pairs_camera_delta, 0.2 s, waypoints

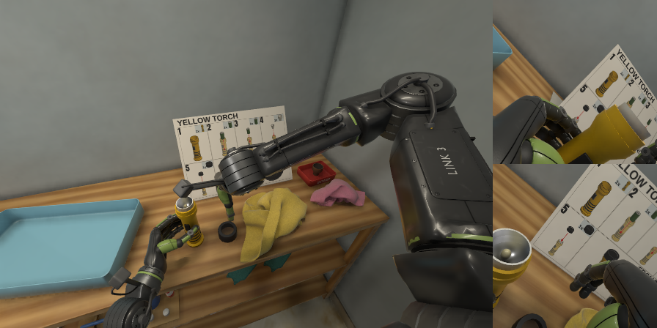R -54 108 524, 0 78 62, -31 -59 74, 72, tips 15 3 125, 24 90 126, 7 90 125, -10 40 66, -21 39 59. L -161 163 537, 73 -42 54, 68 45 -58, 38, tips 15 -19 125, 21 -72 126, 4 -73 126, -12 -73 122, -27 -76 109. Base. Head -22 38. Camera 554, 0 -79 -62

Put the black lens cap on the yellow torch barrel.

R: position x=-1 y=+35 z=+28 rotation rx=-0.4 ry=+0.1 rz=-0.1 grip=-1 thumb thumb_x=+0 thumb_y=+0 thumb_z=+0 index index_x=+0 index_y=+0 index_z=+0 middle middle_x=+0 middle_y=+0 middle_z=+0 ring ring_x=+0 ring_y=+0 ring_z=-1 little little_x=+0 little_y=+0 little_z=+0 | L: position x=+0 y=+0 z=+0 rotation rx=+0.0 ry=+0.1 rz=-0.1 grip=-5 thumb thumb_x=+1 thumb_y=-9 thumb_z=-2 index index_x=+0 index_y=+5 index_z=-1 middle middle_x=+0 middle_y=+3 middle_z=-1 ring ring_x=+0 ring_y=+4 ring_z=+0 little little_x=+0 little_y=+6 little_z=+0 | base forward=+0 left=+0 turn_left=+0.0
